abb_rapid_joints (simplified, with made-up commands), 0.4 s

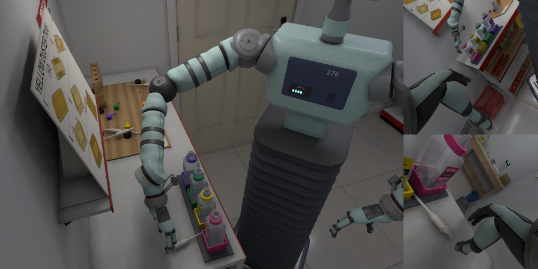R joints 52 54 -71 74 105 -37 -32, 543 -251 80, 12 -8 -99, 55 84 0, 51, tips 12 8 105, 18 71 105, 3 71 106. L joints 65 85 -90 131 78 -30 14, 337 210 182, 0 0 -100, -50 87 0, 81, tips 13 10 103, 18 -89 104, 3 -90 105. Torso joints 402. Base. Camera 906 49 879, -68 -35 -65, -47 89 1
T_ROB_R: MoveAbsJ [52.5,54.1,-71.0,73.8,105.1,-37.0,-31.6], v10, fine, tool0;
T_ROB_R: g_MoveTo 50.9;
T_ROB_R: Set_thumb [12.4,7.6,104.5];
T_ROB_R: Set_index [18.1,71.2,105.5];
T_ROB_R: Set_middle [3.5,71.1,105.5];
T_ROB_L: MoveAbsJ [65.1,85.2,-90.4,130.9,78.1,-30.2,13.6], v10, fine, tool0;
T_ROB_L: g_MoveTo 80.6;
T_ROB_L: Set_thumb [12.7,10.3,103.3];
T_ROB_L: Set_index [17.8,-89.0,104.3];
T_ROB_L: Set_middle [3.5,-89.5,105.2];
Set_torso [402.4];
Set_base [0.0,0.0,0.0];

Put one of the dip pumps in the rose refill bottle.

T_ROB_R: MoveAbsJ [51.6,53.4,-70.9,73.2,103.9,-35.5,-32.5], v10, fine, tool0;
T_ROB_R: g_MoveTo 49.7;
T_ROB_R: Set_thumb [12.5,10.6,104.5];
T_ROB_R: Set_index [18.1,69.2,105.5];
T_ROB_R: Set_middle [3.5,68.7,105.5];
Set_base [0.0,-0.1,0.0];
